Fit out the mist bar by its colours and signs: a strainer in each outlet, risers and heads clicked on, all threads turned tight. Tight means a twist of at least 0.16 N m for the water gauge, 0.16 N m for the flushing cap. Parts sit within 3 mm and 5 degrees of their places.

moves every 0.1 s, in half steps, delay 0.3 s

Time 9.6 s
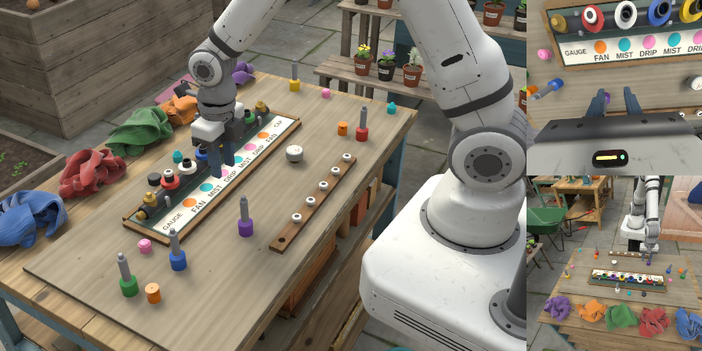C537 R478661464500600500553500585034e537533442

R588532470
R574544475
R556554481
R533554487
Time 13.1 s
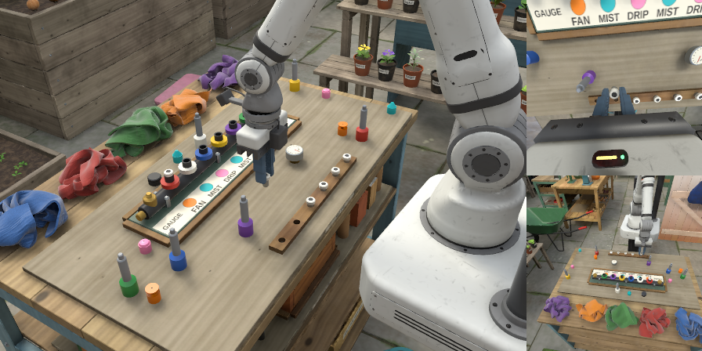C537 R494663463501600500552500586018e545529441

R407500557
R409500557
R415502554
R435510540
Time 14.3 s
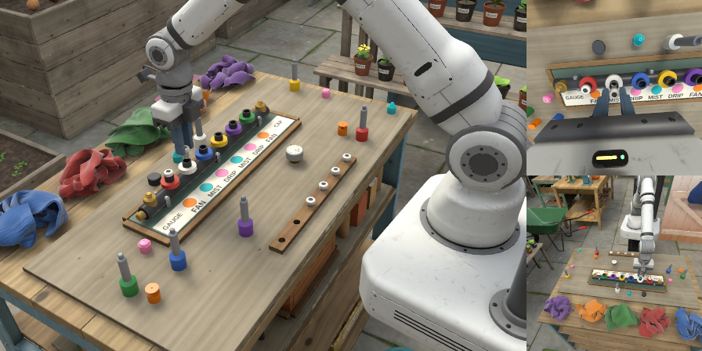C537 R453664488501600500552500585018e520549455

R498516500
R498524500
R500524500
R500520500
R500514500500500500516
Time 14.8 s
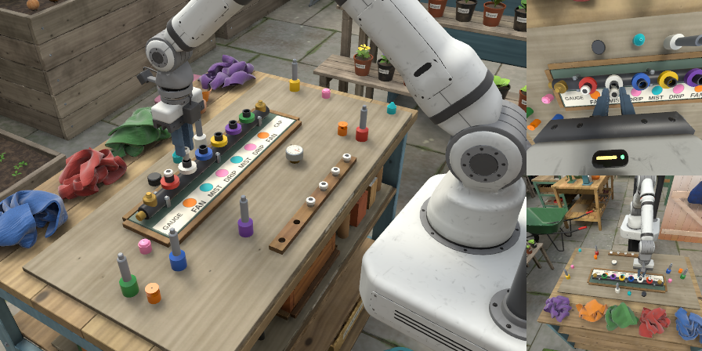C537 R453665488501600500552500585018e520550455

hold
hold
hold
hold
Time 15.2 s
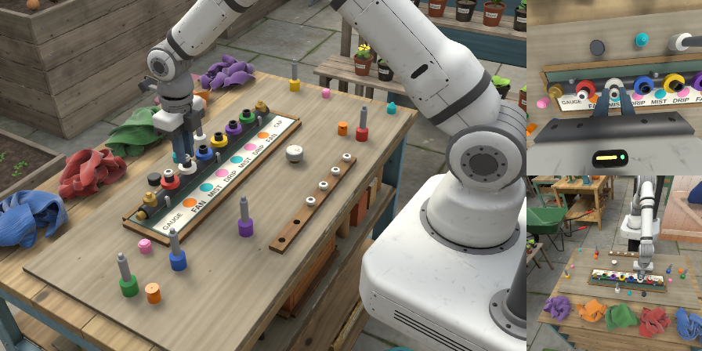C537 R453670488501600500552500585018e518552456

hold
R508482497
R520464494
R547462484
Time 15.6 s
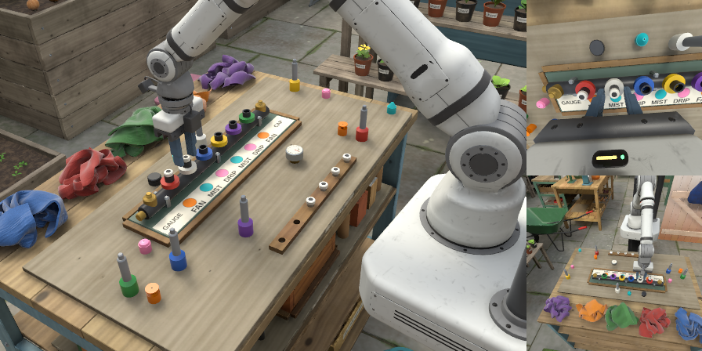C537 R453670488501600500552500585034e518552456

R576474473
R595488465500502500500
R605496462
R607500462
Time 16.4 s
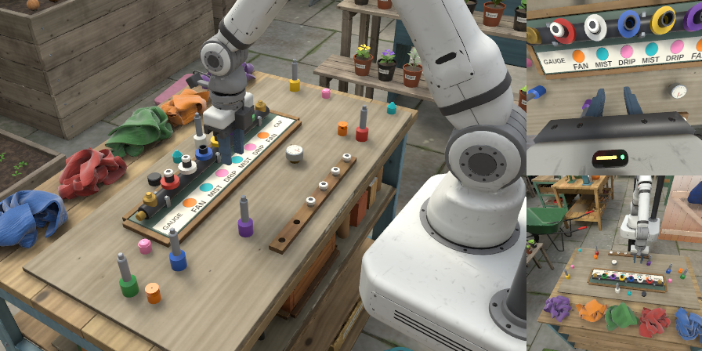C537 R482663478500600500553500585034e536536449

R601522464
R590538470
R576550475
R549552483
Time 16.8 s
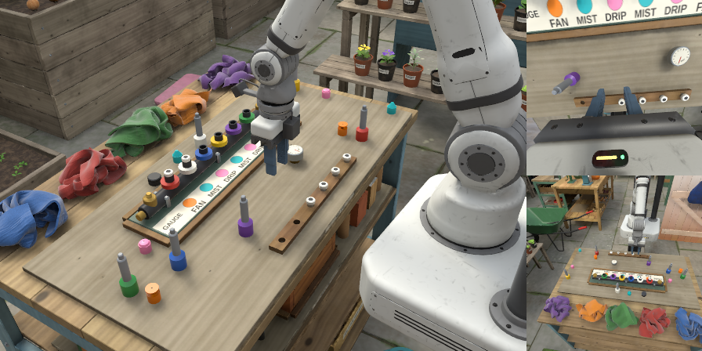C537 R502664471500600500553500585034e549528444

R523546492
R508528497
hold
hold
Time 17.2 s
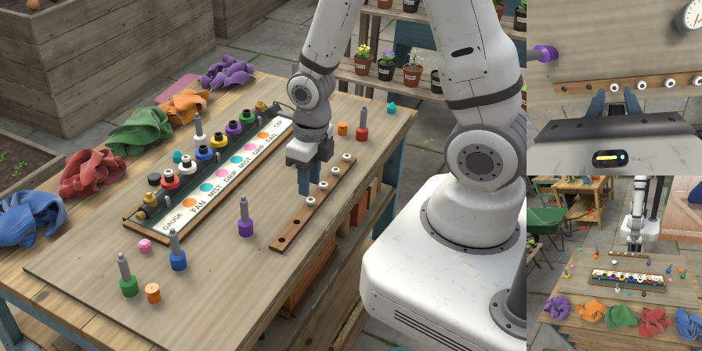C537 R519675465501600500552500585034e549529446

hold
R498510498
R498522498
R498526500
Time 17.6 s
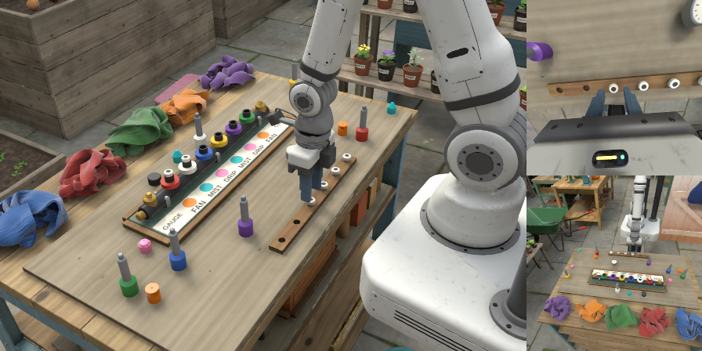C537 R520677465501600500552500585034e546530448

R500520500
R500510500
hold
R500500500
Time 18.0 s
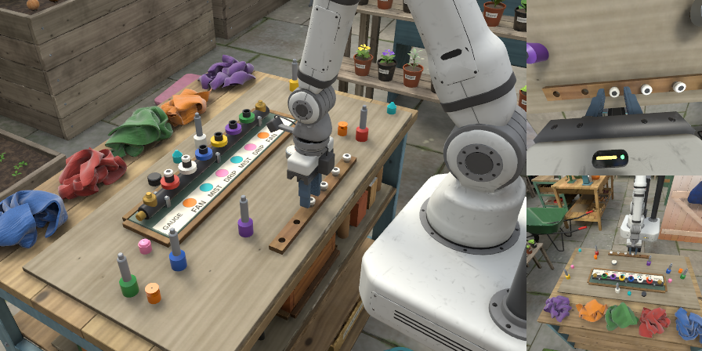C537 R519682465501600500552500585034e542533450

R500500500500500500481
hold
hold
hold
hold
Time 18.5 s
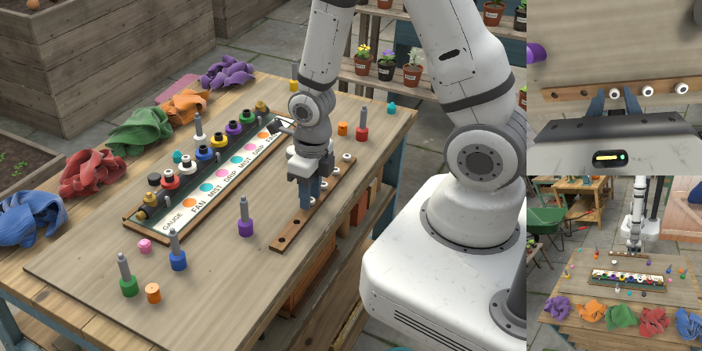C537 R519682465501600500552500585034e541534451

hold
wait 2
R500474500
R496448502
R481432512
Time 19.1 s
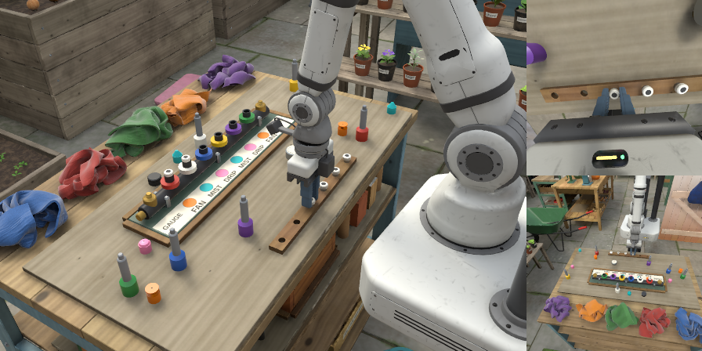C537 R519682465501600500552500585018e541534451

R460432524
R437440538
R422454547
R413468554
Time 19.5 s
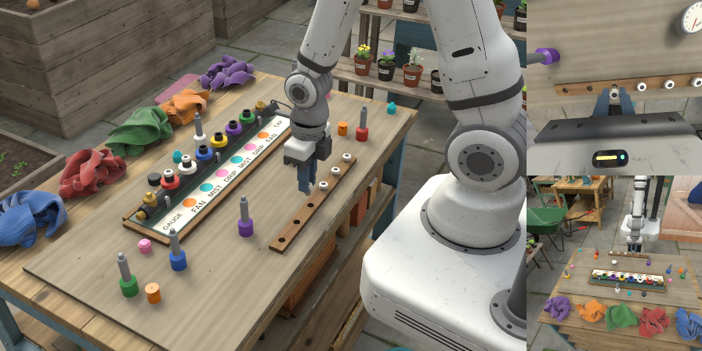C537 R516671466501600500553500585018e549529446

R407478559
R407486559
R407492559
R407496559
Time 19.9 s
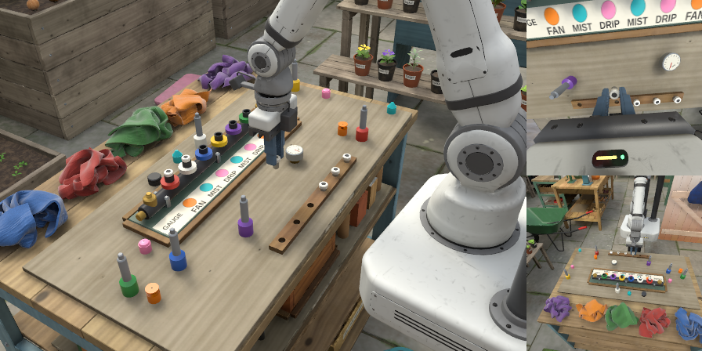C537 R499662477501600499553500585018e548529446

R407500557
R409500557
R415502554
R435510540
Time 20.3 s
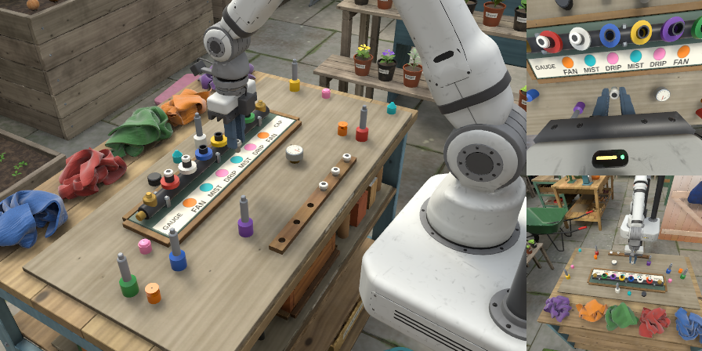C537 R478661490501600499553500585018e537536453

R458516526
R481512512
hold
hold
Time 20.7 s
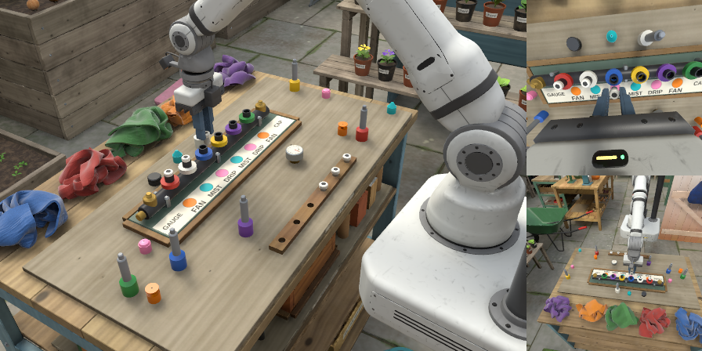C537 R462663500501600499553500585018e526547460

hold
hold
hold
R500508500
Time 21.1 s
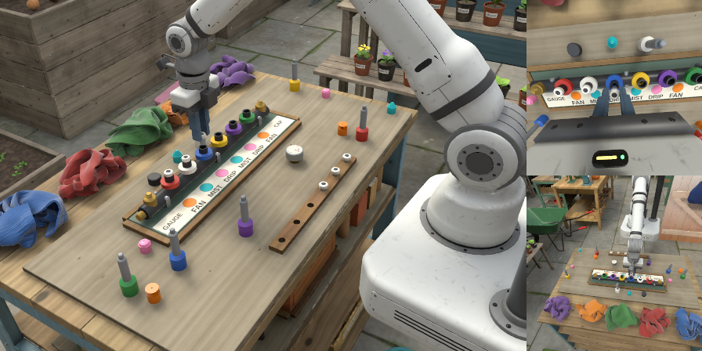C537 R461664501501600500553500585018e524549461

R498518500
R498524502
R498524502
R500520500
R500514498500500500516
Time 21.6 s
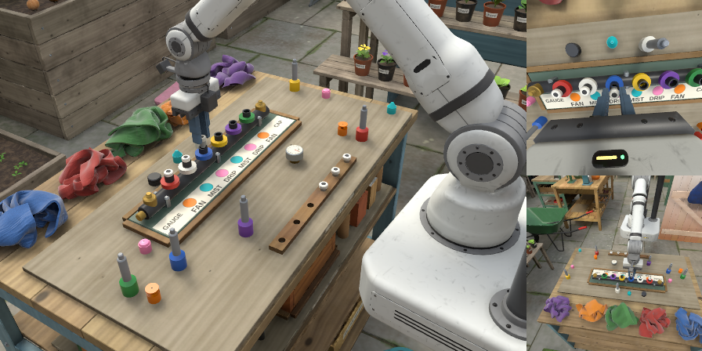C537 R460666501501600500553500585018e523550462

hold
R500502500
hold
hold
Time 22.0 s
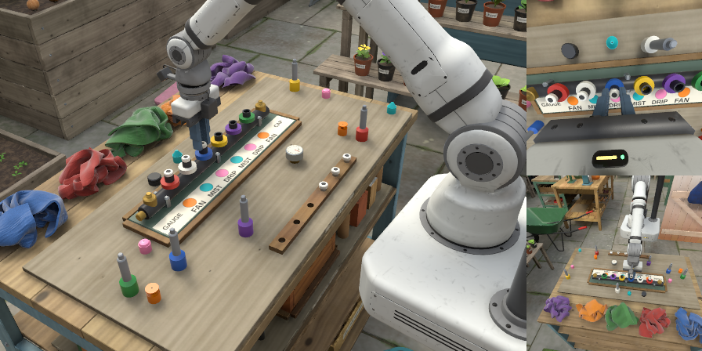C537 R460670501501600500553500585021e522552463

hold
R508480497
R520462494
R549462483
R578476473
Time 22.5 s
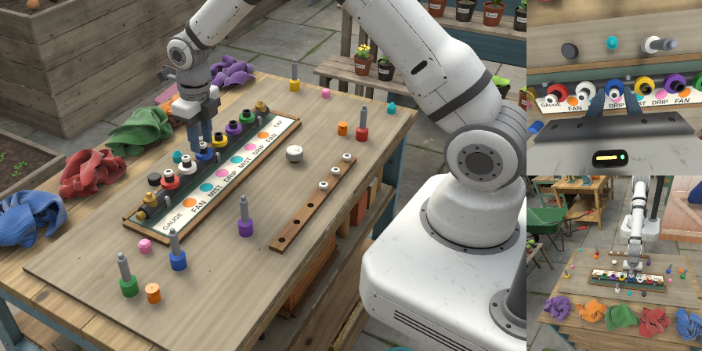C537 R460670501501600500553500585034e521552463

R595488465
R603494462
R605498462
R605500462
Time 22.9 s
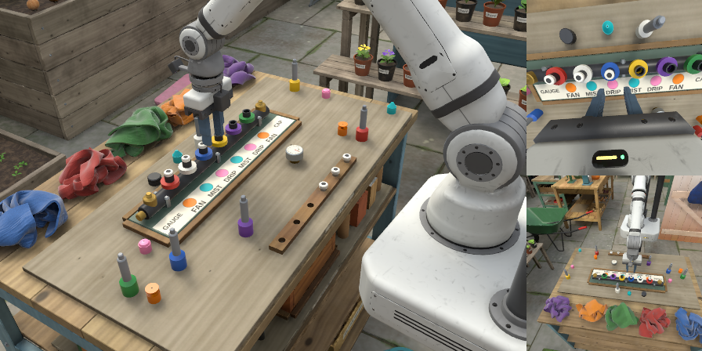C537 R470664498501600500553500585034e529544459

R605504462
R605506462
R605512462
R601522464
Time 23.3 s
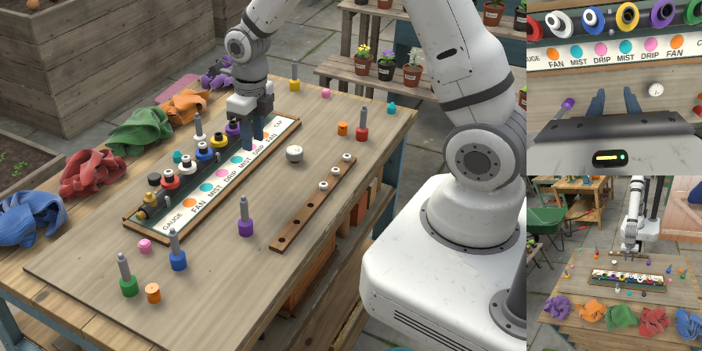C537 R493663489500600500553500585034e543534454

R589538468
R576550475
R549552483
R523546492
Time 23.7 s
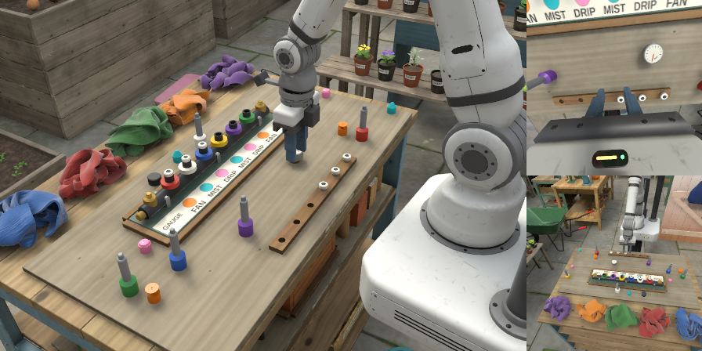C537 R515666481500600500552500585034e554528449

R508528497
hold
hold
hold
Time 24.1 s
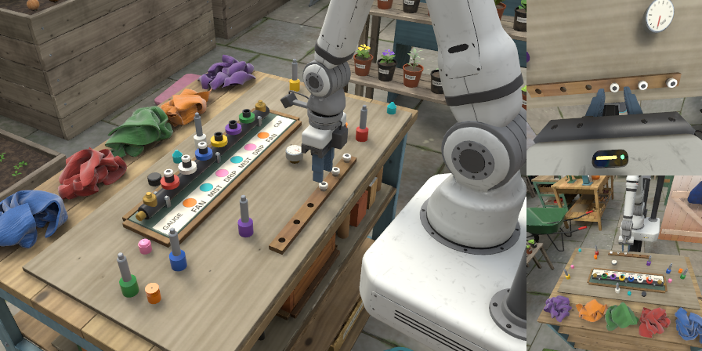C537 R527676477501600499552500585034e551530454

hold
hold
R500512500
R500522500
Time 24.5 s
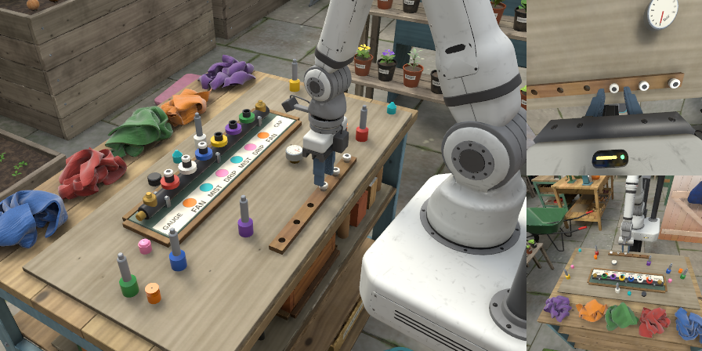C537 R527677477501600499552500585034e551531455

R500526500
R500520500
R502512498
R500504500
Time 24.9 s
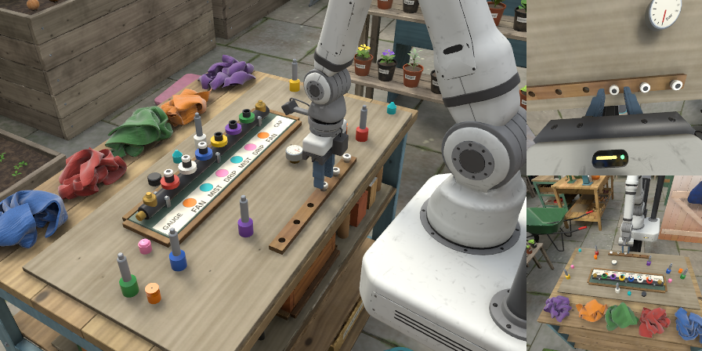C537 R527680477501600499552500585034e549532457

hold
R500500500500500500481
hold
hold
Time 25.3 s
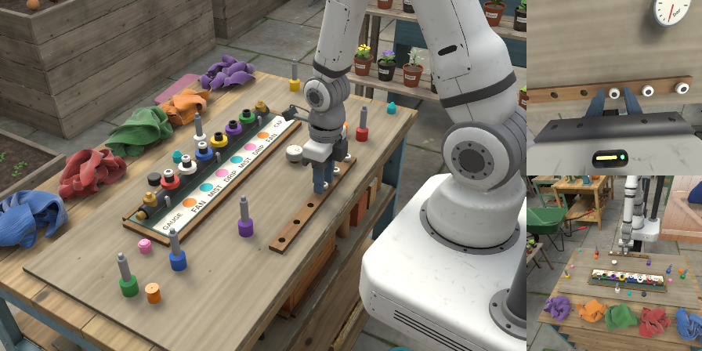C537 R527683477501600499552500585034e546534459

hold
R500498500
hold
hold
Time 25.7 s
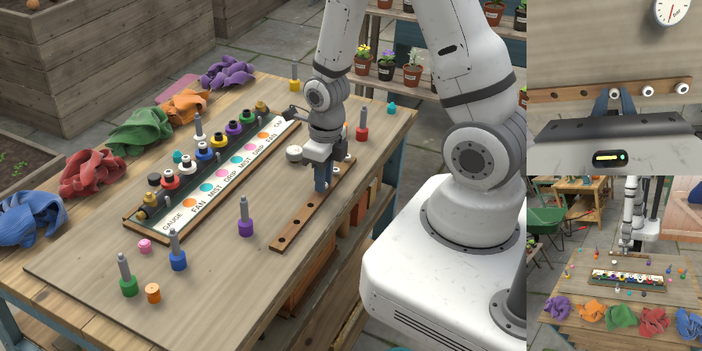C537 R527683477501600499552500585019e546534459

hold
R498474500
R494448503
R481432512
R462432524
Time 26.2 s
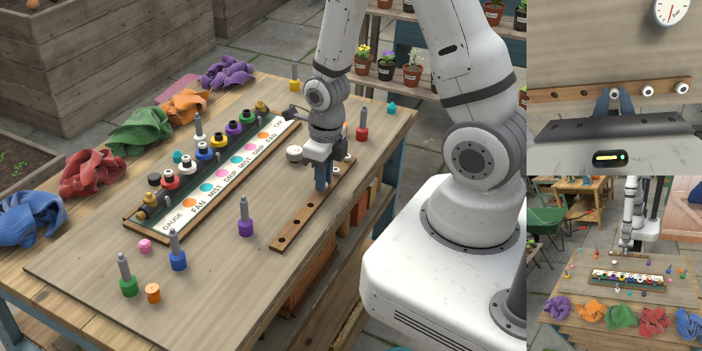C537 R527682477501600499552500585018e546534459

R439442538
R422454547
R411468555
R409478559
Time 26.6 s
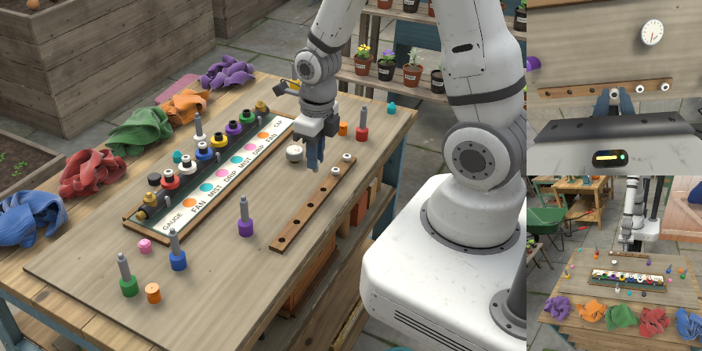C537 R521668481501600500553500585018e555528451

R407486559
R407492557
R407496557
R407498559
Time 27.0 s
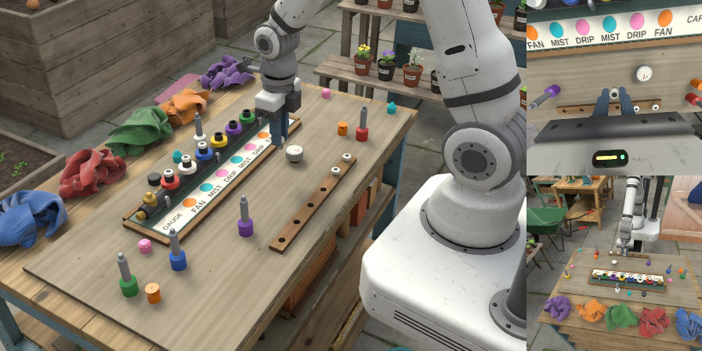C537 R502662493501600499552500585018e549531454

R409500557
R414502552
R433510540
R458516528
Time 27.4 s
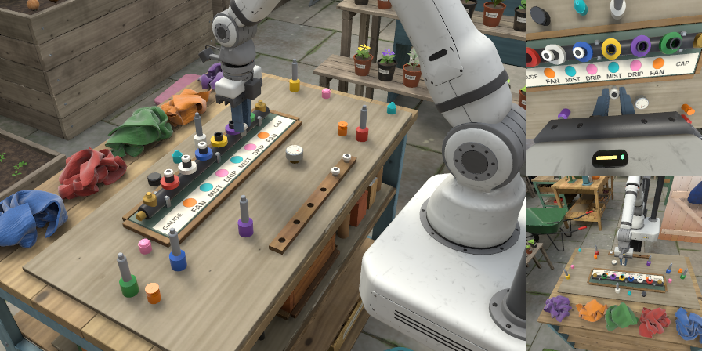C537 R481661506501600499553500585018e538539461

R481512514
hold
hold
hold
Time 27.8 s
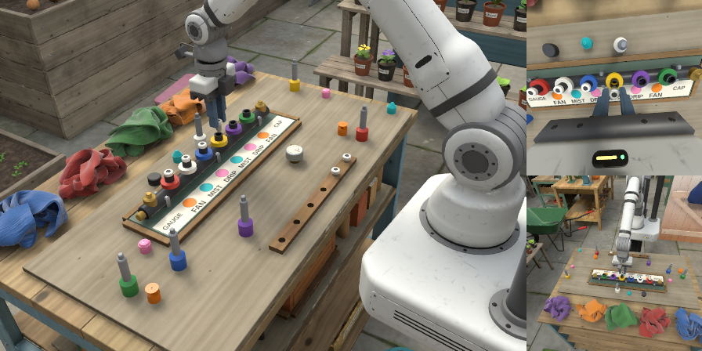C537 R469663513501600499553500585018e528549467

R502508500
R502518500
R502524500
R500526500
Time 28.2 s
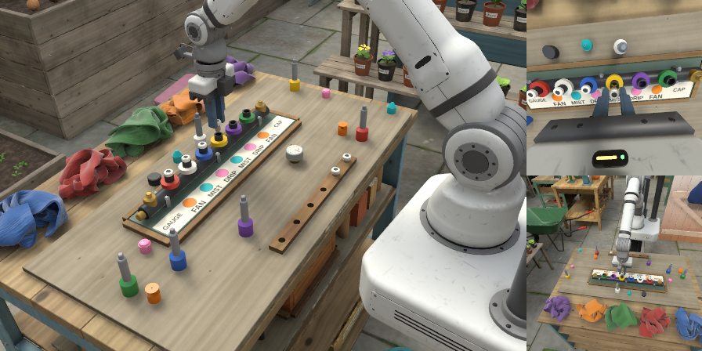C537 R468664513501600500553500585018e528549467

R500522500500500502500
R500514500500500502516
hold
hold
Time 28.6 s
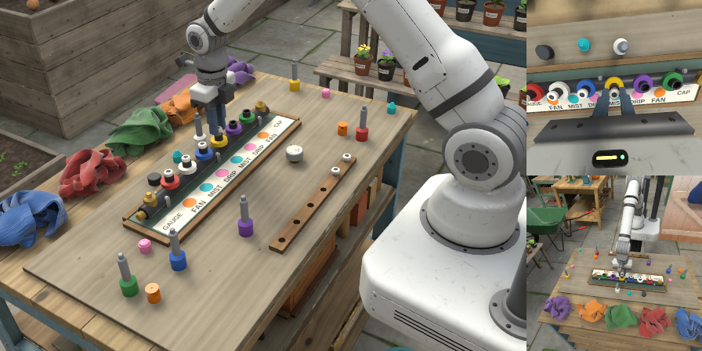C537 R469669513501600500553500585018e526551469

R500500500
hold
hold
R506480497
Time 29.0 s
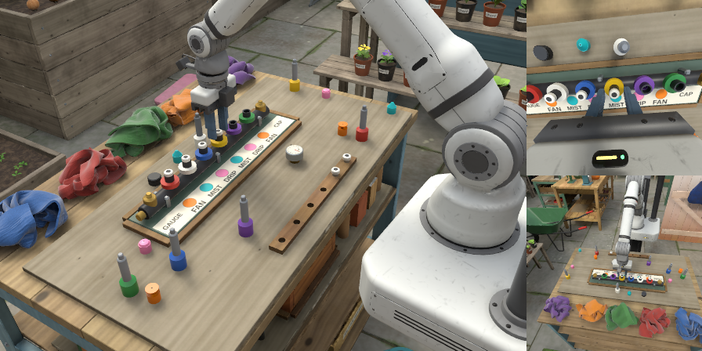C537 R469670513500600500553500585034e526552469

R517462492
R549462483
R578476473
R595488465
R601494462
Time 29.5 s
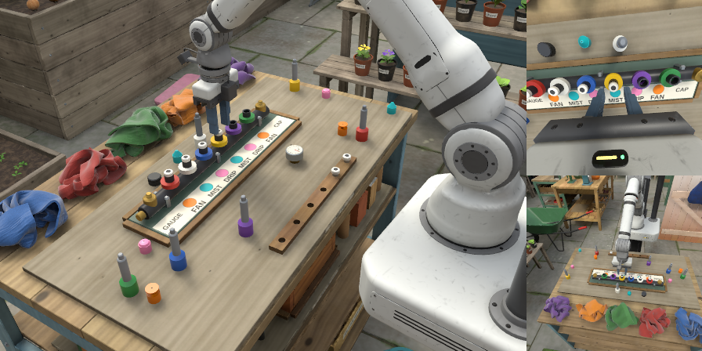C537 R471665512500600500553500585034e528549468

R605498462500500498500
R605500462
R605504462
R605506462
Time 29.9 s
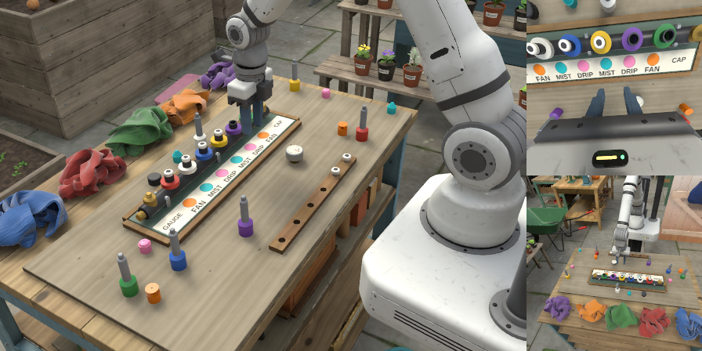C537 R492663505500600500553500585034e540538462

R603514464
R601522464
R591538467
R576550473
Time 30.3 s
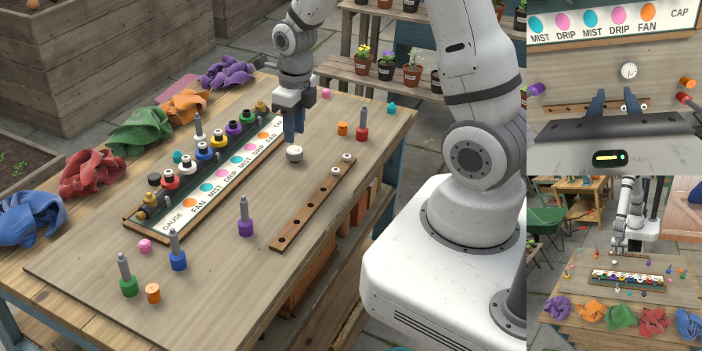C537 R515664497500600500552500585034e552531457

R549552483
R524546494
R508528497
hold
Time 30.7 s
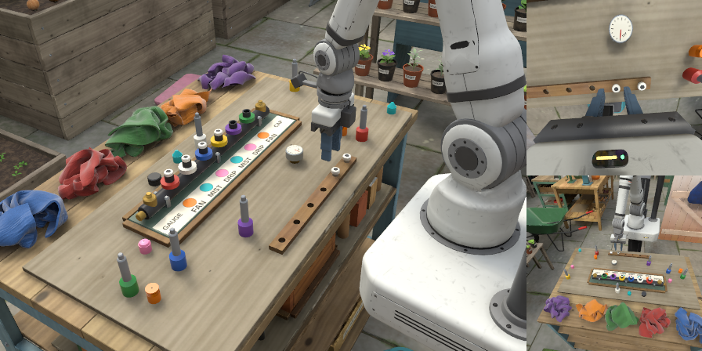C537 R533673490500600499553500585034e558529457

hold
hold
R498510502
R498522502
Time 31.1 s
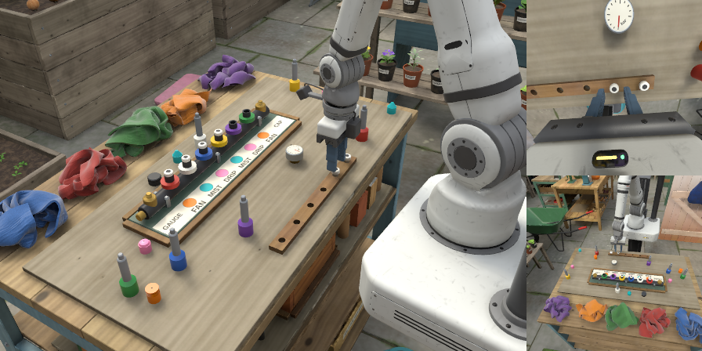C537 R535677490500600499552500585034e556532462

R498524500
R500520500
R500512500
R500504500
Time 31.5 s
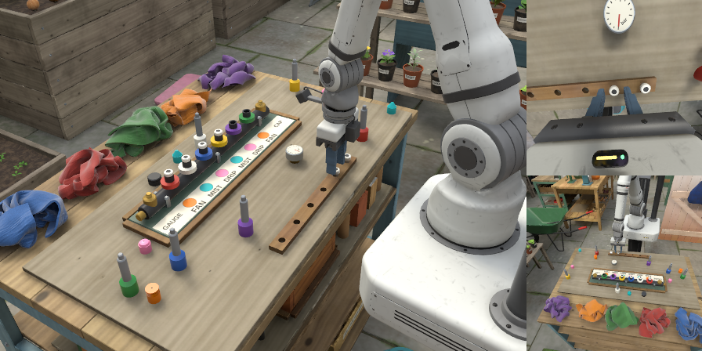C537 R535680490501600499552500585034e554533464

hold
R500498500500500500481
hold
hold
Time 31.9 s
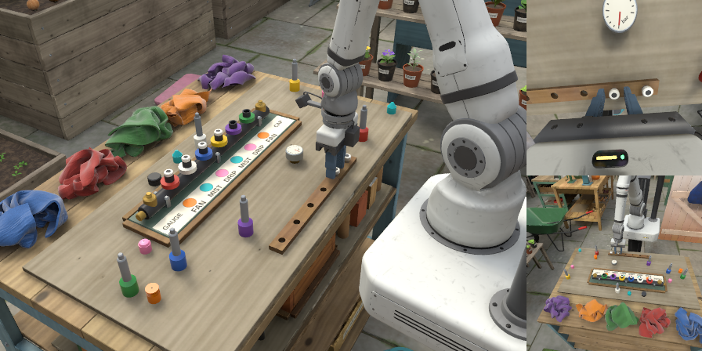C537 R535683490500600499552500585034e552535467

hold
hold
hold
hold
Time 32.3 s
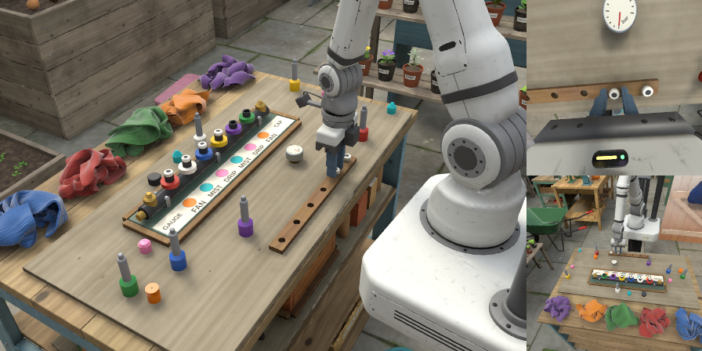C537 R535682490501600499552500585021e552535467

hold
R500474500
R496448502
R481432510
R460432524
R437442540
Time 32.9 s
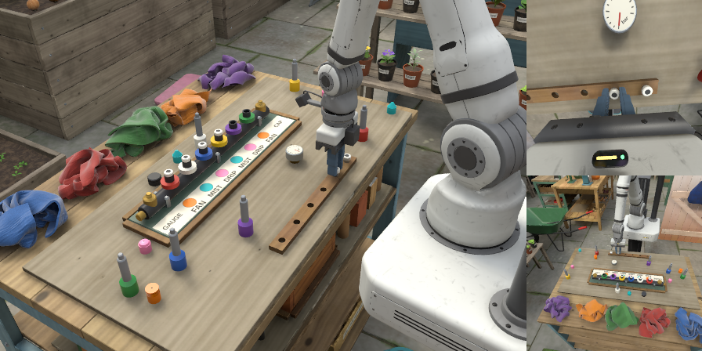C537 R535680490501600499553500585018e554534465

R422454549
R413468554
R409478557
R407486557
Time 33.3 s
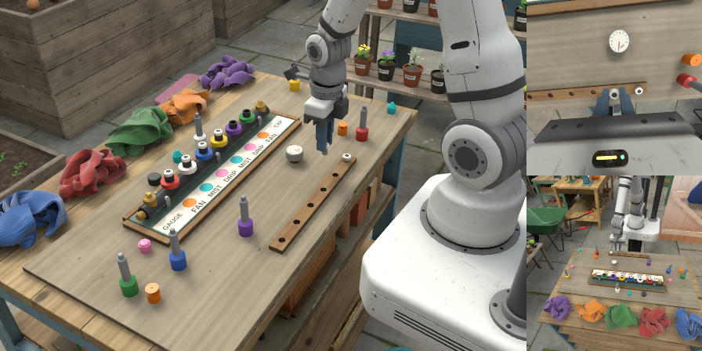C537 R527667495501600500553500585018e558529457

R407492557
R407496557
R407498559
R409500557
